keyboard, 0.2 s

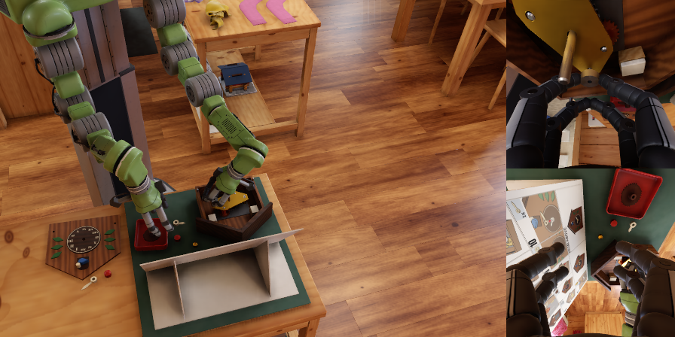R -222 1053 820, 24 97 7, -29 0 96, 65, tips 19 -41 147, 18 40 146, -18 40 146, -18 -40 146. L -104 1197 1021, -52 85 3, -6 0 -100, 18, tips 18 16 146, 18 -19 146, -18 -6 145, -18 6 145. Base. Camera 1277, 2 72 69, 100 -3 0

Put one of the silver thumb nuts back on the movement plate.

L> f3 s1 x16
